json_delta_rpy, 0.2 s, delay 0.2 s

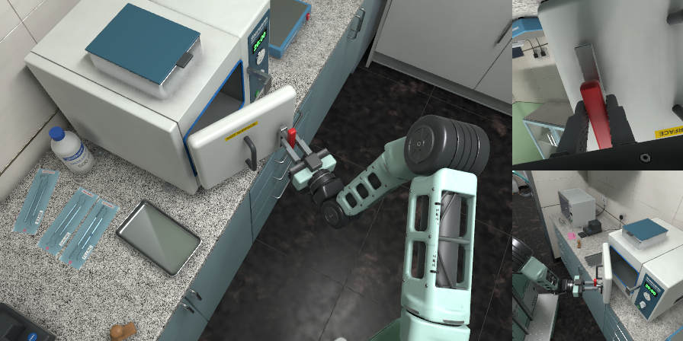R 787 -276 200, 100 -2 0, 2 100 2, 22. Camera 371 82 1147, 37 -23 -90, -54 -84 -1

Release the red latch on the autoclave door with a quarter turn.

{"arm": {"grip": 0.34}}
